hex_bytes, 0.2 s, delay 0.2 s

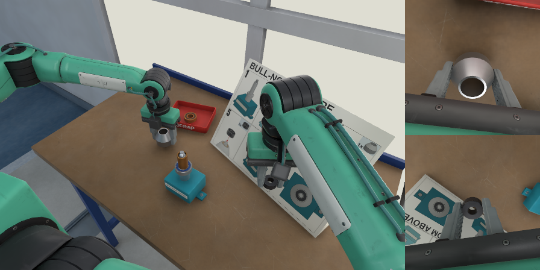R 131 466 336, 1 100 0, -100 1 6, 29. L -141 624 627, 0 100 0, 93 0 -37, 57. Base. Camera 1480, -2 70 71, 100 2 0

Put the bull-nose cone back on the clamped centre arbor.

800800800800800800D3F76F8975CC800800800927800800800
